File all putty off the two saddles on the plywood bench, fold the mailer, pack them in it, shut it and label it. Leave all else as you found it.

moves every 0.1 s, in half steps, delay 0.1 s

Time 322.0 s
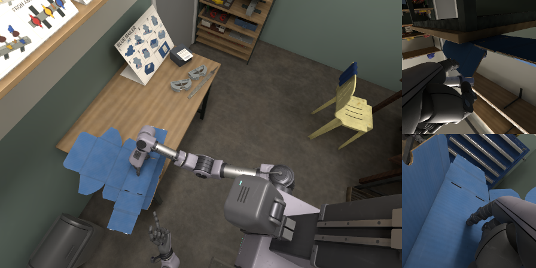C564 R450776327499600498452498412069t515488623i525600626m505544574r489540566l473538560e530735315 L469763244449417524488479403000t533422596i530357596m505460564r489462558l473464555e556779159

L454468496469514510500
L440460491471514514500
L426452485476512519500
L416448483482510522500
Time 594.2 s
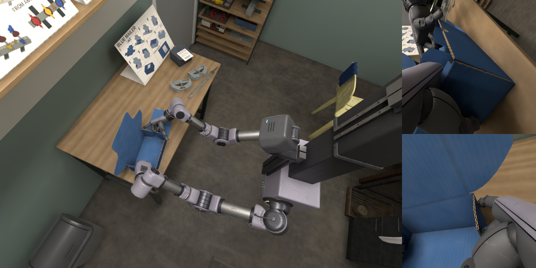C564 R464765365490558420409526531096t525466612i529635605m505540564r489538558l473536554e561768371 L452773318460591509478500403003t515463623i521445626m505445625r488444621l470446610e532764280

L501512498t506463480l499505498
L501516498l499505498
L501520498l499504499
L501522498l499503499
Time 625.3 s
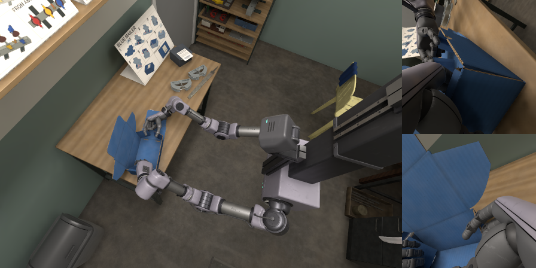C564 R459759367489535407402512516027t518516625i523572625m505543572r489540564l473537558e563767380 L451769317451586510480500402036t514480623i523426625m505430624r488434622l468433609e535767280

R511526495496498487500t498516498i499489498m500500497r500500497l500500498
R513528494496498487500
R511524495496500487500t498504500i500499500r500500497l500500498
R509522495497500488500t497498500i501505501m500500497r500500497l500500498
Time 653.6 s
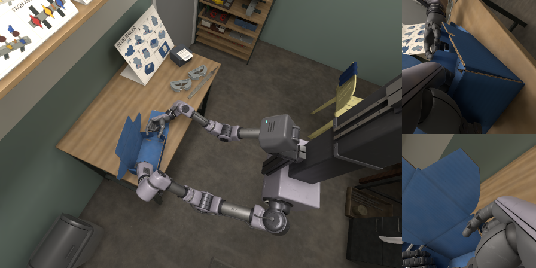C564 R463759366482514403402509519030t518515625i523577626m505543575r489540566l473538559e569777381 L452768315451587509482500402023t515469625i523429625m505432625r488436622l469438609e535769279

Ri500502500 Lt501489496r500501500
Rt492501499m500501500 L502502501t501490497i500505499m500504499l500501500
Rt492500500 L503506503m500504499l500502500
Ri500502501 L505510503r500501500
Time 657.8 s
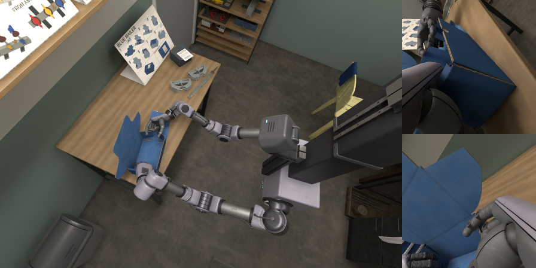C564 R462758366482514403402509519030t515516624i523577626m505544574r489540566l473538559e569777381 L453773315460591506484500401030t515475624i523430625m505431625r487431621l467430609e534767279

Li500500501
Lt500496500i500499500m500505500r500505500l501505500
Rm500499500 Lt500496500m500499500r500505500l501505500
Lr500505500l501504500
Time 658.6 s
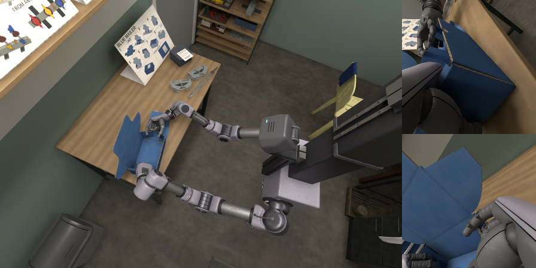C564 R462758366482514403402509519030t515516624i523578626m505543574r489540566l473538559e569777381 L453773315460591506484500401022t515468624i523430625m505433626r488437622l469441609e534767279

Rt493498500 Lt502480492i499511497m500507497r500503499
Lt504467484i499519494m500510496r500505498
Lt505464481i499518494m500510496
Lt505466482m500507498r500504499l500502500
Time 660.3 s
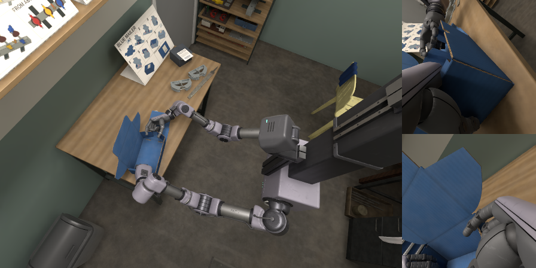C564 R462758366482514403402509519030t515515624i523578626m505543574r489540566l473538559e569777381 L453773314461591512482505402005t515462623i521442624m505441624r488442621l469440609e534768277

L504506499t502488496
L503508497t502489496i500501500
L505510496t501489496i500500501
Rm500501500 L505514496t501490496
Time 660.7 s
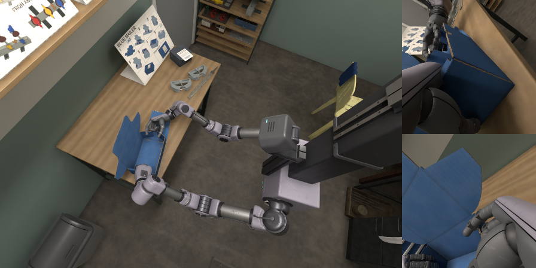C564 R462758366482514403402509519031t515515624i523578626m505543574r489540566l473538559e569777381 L453773314462591514481507402008t515463624i522441624m505441624r488441621l469440609e533768275

L505516496t501490497i500499500m500499501
L505518496
Rt494500499i500501500 Lt501490497
Ri500501500
Ri500500499 Lt501491497
Rt494500500i500500499
Ri500501500 Lt502487495i500502499m500501499
Rt494501500m500499500 Lt503475489i499508497m500504498r500502499
Lt505464480i499514494m500508496r500504499l500501500
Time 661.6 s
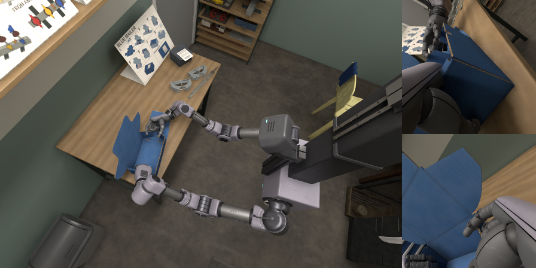C564 R462758366482514403402509519031t515514625i523577625m505544574r489540566l473538559e569777381 L453773314462591515481508402008t515464624i522441623m505440624r488442621l469440609e533768275

Lt505464480
Lt506464480i499512496m500506498l500503499
Lr500504499
Ri500501501 Li499512495
L503520497
Lr500504498l499500500
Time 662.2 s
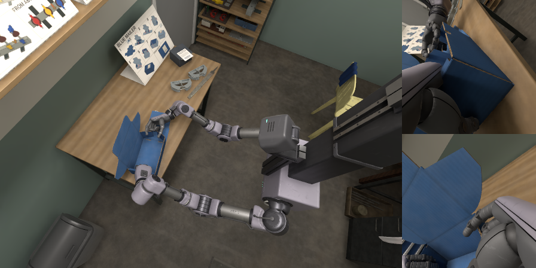C564 R462758366482514403402509519031t515515625i523578626m505543574r489540566l473538559e569777381 L453773314462592514481507402003t514462623i521444623m505443623r488443621l470442609e533768275

Rt494502499 L505522496
L505524496
hold
Ri500500499
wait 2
Rm500501500
Ri500502500
Lt506467483i499510496r500503499
Lt504474488i500506498m500503499r500502500
Rm500500501 Lt503481493i500502499m500501500r500501500
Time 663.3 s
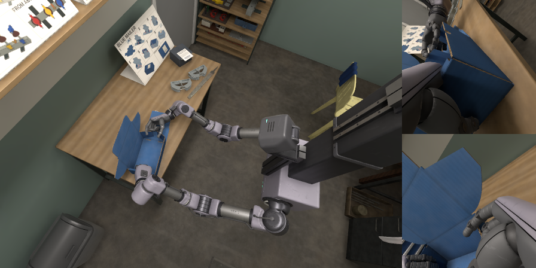C564 R462758366482514403402509519030t515515624i523577625m505544574r489540566l473538559e569777381 L453774314462592514481507402003t514462623i521444623m505443623r488443621l469441609e533768275

Lt502485495i500500499m500499500l500499500
Lt502488496i500499500m500499500
Lt502490497i500498501m500499500r500501500
Lt502492498i500498502m500499501l500499500
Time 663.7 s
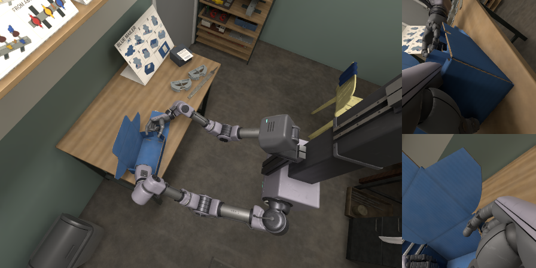C564 R462758366482514403402509519030t515516624i523577625m505544574r489540566l473538559e569777381 L453774314462592514481507402006t514463623i521442623m505442624r488442621l469441609e533768275

Rt494501500 L503526497t501493498i500498501m500499501
Ri500502501 L505528496t501494498i500498500l500499500
L505528496m500499500r500501500
Ll500499500
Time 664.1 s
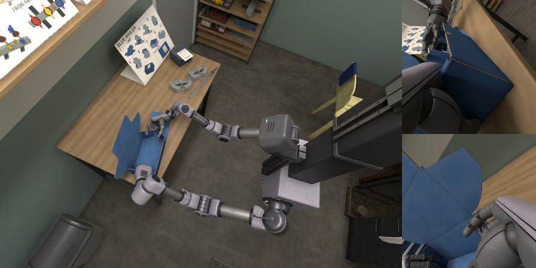C564 R462758366482514403402509519030t515515625i523577626m505544574r489540566l473538559e569777381 L453774314462591514481508402009t514464624i522440624m505441625r488442622l469440609e533768275

Rt494501499 Lt501494499
Li500499501r500500499l500499500
Lt501494499
Ri500501499 Ll500499500
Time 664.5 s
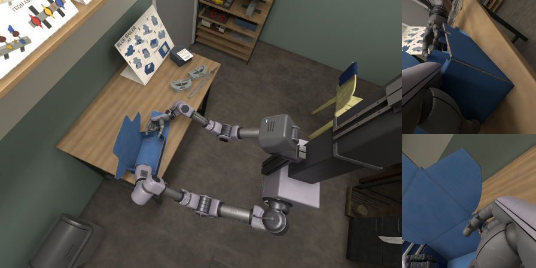C564 R462758366482514403402509519031t515515624i523578626m505544575r489540566l473538559e569777381 L453774314462591515481508402011t514465624i522438625m505440624r488442621l469439609e533768275

hold
Lt501495498r500499500l500499500
Lt501498499i500499500m500498500r500497501l500498500
Rm500499500 Lt501504500i500497500m500495501r499493501l499496500
Lt501508501i500495501m500493501r499492500l499495500
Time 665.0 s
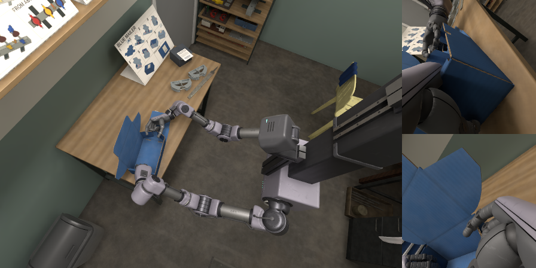C564 R462758366482514403402509519030t515515624i523577625m505544575r489540566l473538559e569777381 L453774314463591515481508402012t514466624i522437625m505439624r488440621l469437609e533768275

Ri500503500 Lt501508500i500496500r499494500l499496500
hold
Lt500502500
Ri500503501m500501500
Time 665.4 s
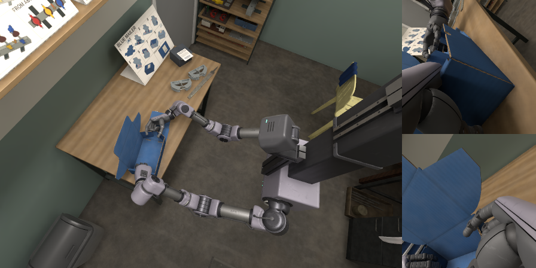C564 R462758366482514403402509519029t515516624i523577625m505543574r489540566l473538559e569777381 L453774315463591516480509402026t515474624i522433625m505433625r487433622l468432609e533768275

hold
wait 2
L505520495
L505514495
Rt494499500 L505508495
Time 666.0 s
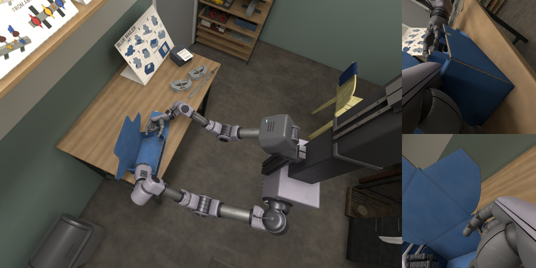C564 R462758366482514403402509519030t515516624i523578626m505544574r489540566l473538559e569777381 L453774315463592516480509402026t515474625i522433625m505432625r487433622l468432609e533768274

L505502495
L505496495
Ri500501499 L505492495
hold
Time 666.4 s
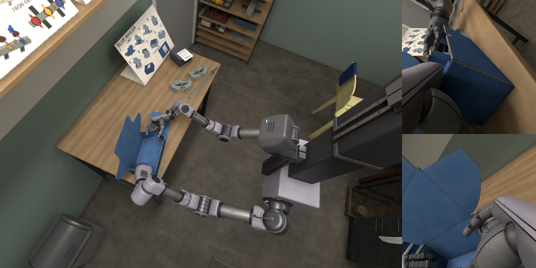C564 R462758366482514403402509519030t515516625i523578626m505544574r489540566l473538559e569777381 L453773314463591516480509402026t515474625i522433625m505432625r487433622l468432609e533768274

L501500498
Rt493498499
hold
R504514499
R504510499m500499500
R504502499t493497499i500503500
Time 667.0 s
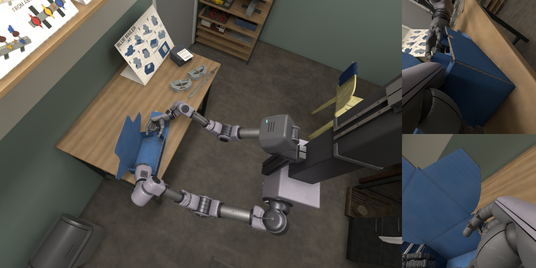C564 R463758366482514403402510519029t515516624i523577625m505544574r489540566l473538559e569777381 L453772314462591517479509403026t515474625i522433625m505432625r487433622l468432609e533768274

R504496499
R504490499i500501501
R506480507i500499501m500501500
R508470512t499499500i500498500
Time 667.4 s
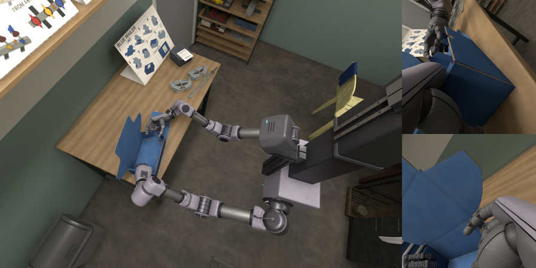C564 R463757366482514403402510519032t510515624i523580625m505543574r489540566l473538559e569776381 L453772314462591517479509403026t515474625i522433625m505432625r487433622l468432609e533768274

R509466516t505501501
R509468516t506502501
R505480509
hold
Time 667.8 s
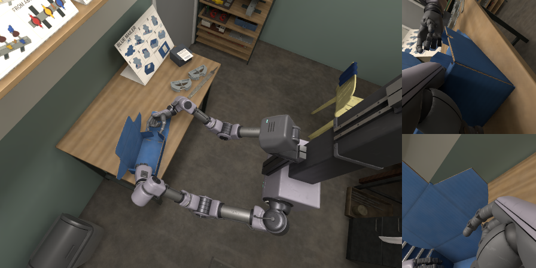C564 R465750369482514403402510519031t513514624i523578625m505544574r489540566l473538559e568775384 L453772314462591517479509403026t515474625i522433625m505432625r487433622l468432609e533768274

hold
hold
L501500502
R501502504500502500500 L498500507 B499498503
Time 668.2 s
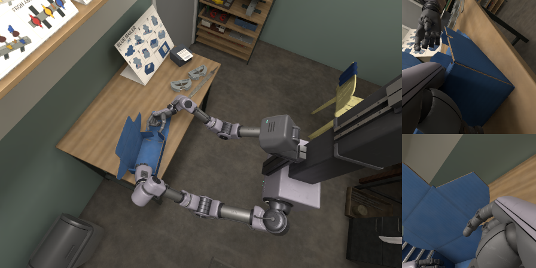C564 R465749369482514403402510519030t515515624i523578625m505544574r489540566l473538559e568774384 L453772314462591517479509403026t515474625i522433625m505432625r487433622l468432609e533768274

R501502510500504500500 L495502512500504500500 B498496507
R502500516500504500500 L494502516500506500500 B498493512
R503500520500506500500 L491500521500506500500 B497491515
R504500522500508500500 L488500526500506500500 B496489518
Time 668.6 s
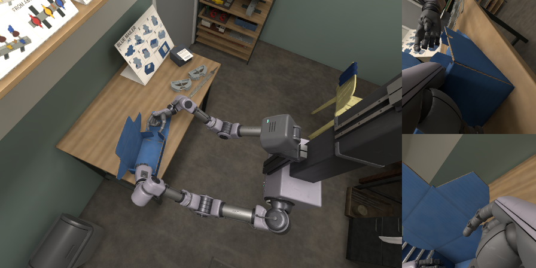C564 R465749369482514403402510519030t515515624i523578625m505544574r489540566l473538559e568775385 L453772314462591517479509403026t515474625i522433625m505432625r487433622l468432609e534766275

R506502523500508500500 L490500525500506502500 B496488519
R505502521500506500500 L491502523500506502500 B496489518
R502500518500504500500 L492500520500506500500 B497491515
R500500512500504500500 L493500514500504500500 B498493511
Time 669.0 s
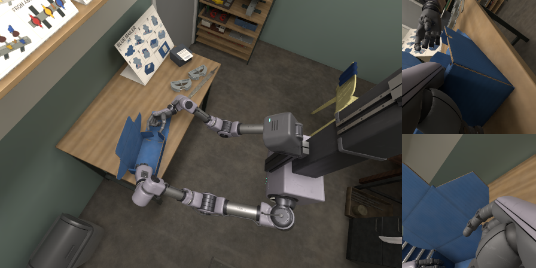C564 R465749369483514403402510519030t515515624i523578625m505544574r489540566l473538559e569777388 L454772314462591516480509402026t515474625i522433625m505432625r487433622l468432609e537761277

R499500506 L495498507 B499496506
L498500502
hold
hold
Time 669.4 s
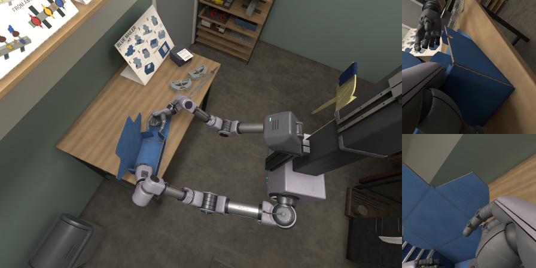C564 R465749369483514402402510519030t515515624i523578625m505544574r489540566l473538559e569777390 L453772314462591516480509402026t515474625i522433625m505432625r487433622l468432609e538759278

hold
hold
R502494512514498501500t500498500i500501500 L500500502498500500500t500501500i500499500m500499500r500499500l500499500
R504486520529498503500t500495500i500505500 L498500502494498501500t500504500i500496500m500496500r500495500l499495500
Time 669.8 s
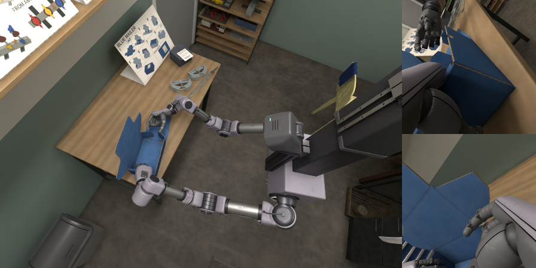C564 R465749369483515403402509519030t515515624i523578625m505544574r489540566l473538559e569777390 L453772314461591516480509402026t515474625i522433625m505432625r487433622l468432609e538759278

R504484522535498502500 L497500505492496499500t500508500i501492500m500492500r499492500l498492500
R503492516535496500500 L499500504492498499500t500510500i501490500m500490500r499490500l498491500
R502496510535496500500 L501500504494498501500t500511500i501489500m500489500r499489500l499493500
R501498506536498498500 L499500504494498501500t500511500i501489500m500489500r499489500l498491501
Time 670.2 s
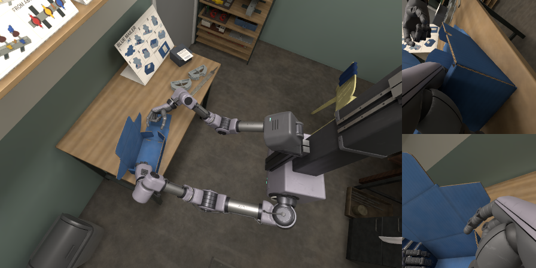C564 R466748374485540409402503518037t515511624i524582625m505544574r489540566l473538559e565771391 L453772314461592510482504402044t515482625i523424625m505423626r487423622l466423609e538758280

R503498506536500496500 L498500502494498499500t500512500i501489501m500489500r499489500l498492501
R503496506534500496500 L498498502492498499500t500511500i501490500m500490500r499490500l498493500
R501498504534500496500 L499500504492498501500l499496499
R501500506536502496500 L499500504494498501500l499495498
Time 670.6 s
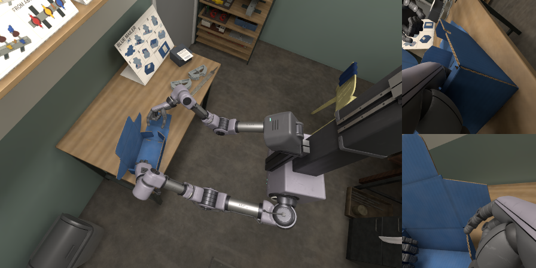C564 R466748376486562423402501518038t515511624i524582625m505544574r489540566l473538559e561766387 L453772315461592505484498401071t515496625i524410626m505410626r485410622l463413610e538756282

R503500504536504496500 L499502504494496499500l499496499
R501500504534504498500 L499500504492496499500
R495500505533504502500 L498500502492498501500l500500501
R491506508532504507500 L499500504494498501500l500501500
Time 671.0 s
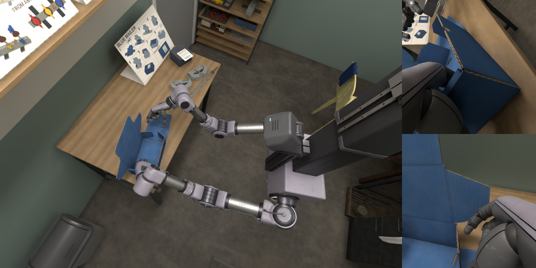C564 R466748378486580442402498521038t515511624i524583625m505544574r489540566l473538559e558762381 L452772315461592499486493401075t515499625i525408625m505408626r485408622l463408608e538755285

R492524503519504505500 L499500504494498499500
R498542498506502501500 L500500502492498499500l500499500
R500548498 L501500504492498501500
R499550496 L499502504494498501500
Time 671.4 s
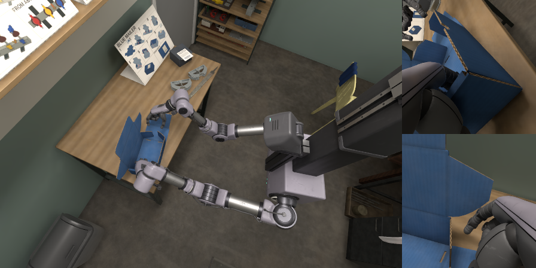C564 R465755379483586453403493522038t515511624i524583625m505544574r489540566l473538559e558764376 L452772316461592494487488402075t515499625i525408625m505408626r485408622l463411609e538753287

R499548496 L499504504
R499546496 L500508502t500499500
R500528498 L500510500
L502512500
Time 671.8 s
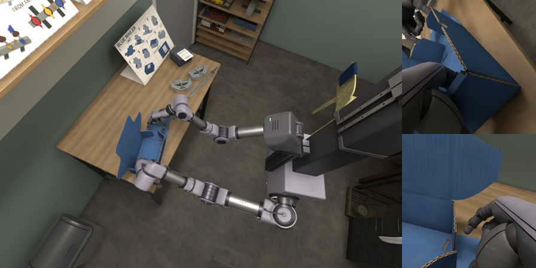C564 R465765378483586452403493522038t515511624i524583625m505544574r489540566l473538559e561770375 L452773316460591492488486402075t515498625i525408625m505408626r485408622l463409608e538753288

L502514500
hold
Li500500501
hold
R502500498
R498500486 Lt500500499i500499500
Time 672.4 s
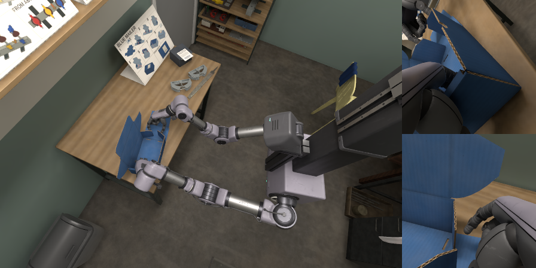C564 R465765378483586452403493522038t515511624i524583625m505544574r489540566l473538559e562770375 L452773316461592493488487402074t515498625i525409626m505408626r485408622l463409608e538753288

R495498472500498500500
R492498467
R492498467
R492498465 Li500498500
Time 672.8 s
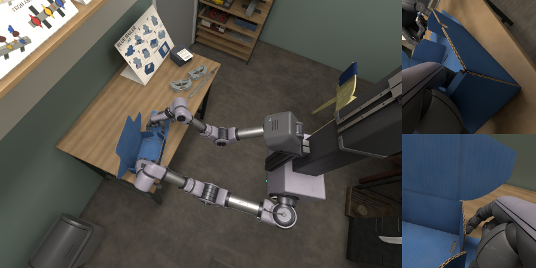C564 R463765373483586452403493521038t514511624i524582625m505544574r489540566l473538559e561770371 L452773316461592493488487402074t515498624i525409626m505408626r485408622l463409608e538753288

R494498467500498500500
R496498480t501499500 Lt500500501
hold
R502500498t502500500
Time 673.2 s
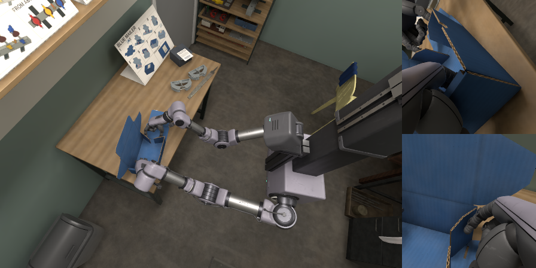C564 R462765367483586452402493521038t514510624i524582625m505544574r489540566l473538559e560768367 L452773316461592493488487402074t515498624i525409626m505408626r485408622l463409608e538753288

hold
Rt502500500
hold
Li500497500
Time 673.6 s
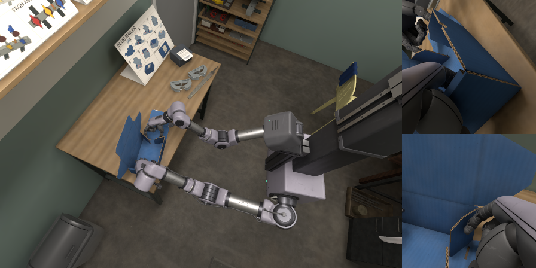C564 R462764367483586452402493521038t515510624i524582625m505544574r489540566l473538559e560768366 L452773316461592493488488402074t515498625i525409626m505408626r485408622l463409608e538753288

hold
R501500492i500500501
R500500480500502500500 Li500497499
R501502473
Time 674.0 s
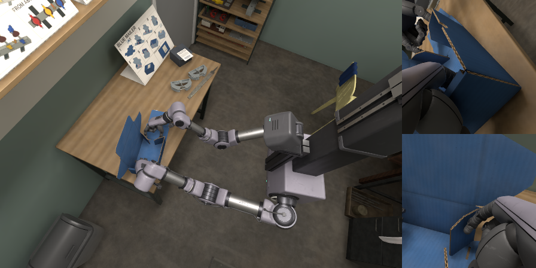C564 R462764365483586452402493521038t515510624i524582626m505544574r489540566l473538559e560768366 L452773316461592493488488402074t515498625i525409626m505408626r485408622l463409608e538753288

R501502473500502500500
R501500484i500501500 Lt499500500
hold
Ri500501499
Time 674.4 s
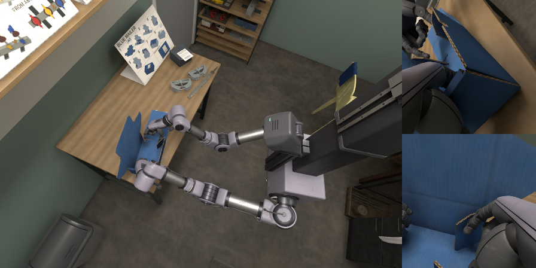C564 R462764361483586452403492522037t515511624i524582626m505544574r489540566l473538559e561768362 L452773316461592493488487402075t515498625i525408625m505408626r485408622l463409608e538753288

hold
Rt501497500i500503499 Li500497501
R501502496t502493501i501508500 Lt501500500
R499502494t501488500i501512500
R499502494t502484499i502516499
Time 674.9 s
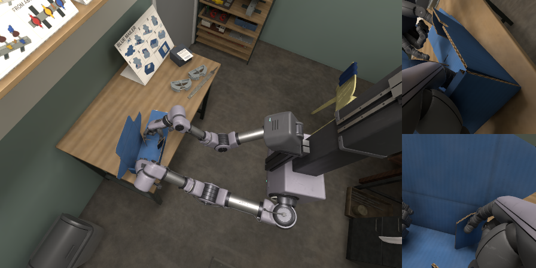C564 R462765361483586452403493522042t515507625i524585626m505544574r489540566l473538559e561768362 L452773316461592493488487402075t515498624i525409626m505408626r485408622l463409608e538753288

R501500496t501484498i501516498 Lr500501500
R501500496t501486498i501513498 Lt500494501i500501500m500502500r500504500l501503501
R501500496i501509499 Lt500492501i500502500r500505500l501504501
R501500496i500505500 Lt500493500
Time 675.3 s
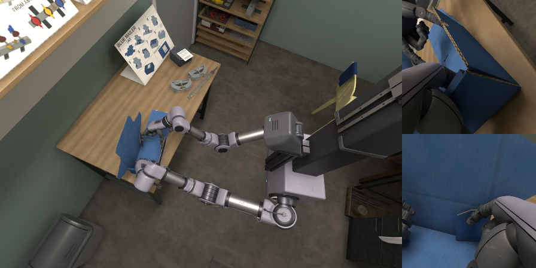C564 R461765360483586452403492522065t516493624i526601624m505544574r489540566l473538559e561768361 L452773316461592493488488402072t515496625i525409626m505409626r485410622l463411609e538753288

R501500494t500498500i500499501 Lm500501500
R501502494t500513502i499483502m500500498r500500499l500500499 Lt500497500i500503500m500502500r500502500l500501500
R501502494t501530502i498468502m500500497r500500497l500500497 Lt500496500i500504500m500504500r500503500l501503500
Rt502544498i497457496m500500497 Lt500498500r500503500
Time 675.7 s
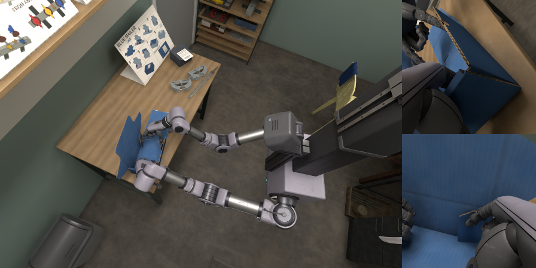C564 R461765359483586452403492522054t515499626i525592627m505544573r489540565l473538559e561768360 L452773316461592494488488402065t515490625i524409626m505411626r486414622l464414609e538753288

Rt502535495i498468494m500500497r500500497 Lt500500499i500503500
Rt501510498i500492498m500500497r500500497l500500498 Lt500502500m500500499
Rt499487501i501515503m500500497l500500498 Lt500503500i500502500m500499500r500501500
Rt499474503i503526504m500500497r500500497l500500498
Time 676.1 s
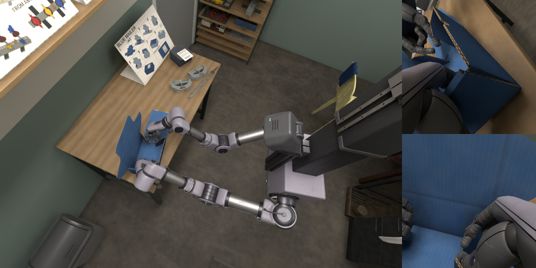C564 R461765358483586452403492522002t517535623i522559623m505544569r489540561l473538556e561768360 L452773317461592493488488402064t515490625i524410625m505414625r486416622l464416609e538753288

Rt499470501i503528502m500500497l500501498 Lt500502500
Ri502520500m500500497r500501497l500501498
Rr500501499
Rm500500501r500501500l500501500 Lt500501500
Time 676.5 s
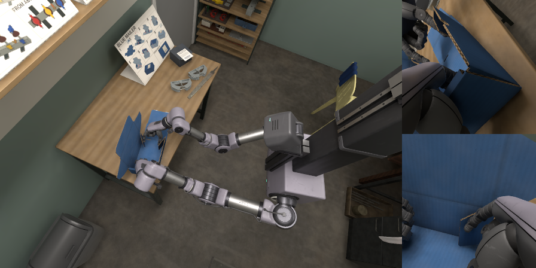C564 R461765358483586452403492522046t515505625i524589627m505544565r488541558l473539553e561768360 L452773317461592493488488402067t515493625i524409625m505413626r486417622l464416609e538753288

Rt499496500r500500502l500500501
R504500511t499496500i500503500m500500503r500500503l500500502
R508500531t500496500i501504500m500500503l500499502
R510500547m500500503r500500503l500499502 Li500502501
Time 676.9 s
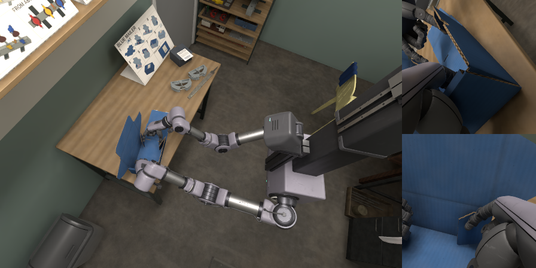C564 R461764360483586452403492522051t515501625i525591626m505544568r488541560l473539554e561768360 L452773316461592493488487402067t515494625i525409625m505413626r486417622l464416609e538753288

R511498549t500497499m500500503l500499502
R510492545t500500499i500499500 Li500501500
R509486541t500505500i500495500m500500499r500500499
R509478541t500497500i500503499m500500503r500499504l500500503
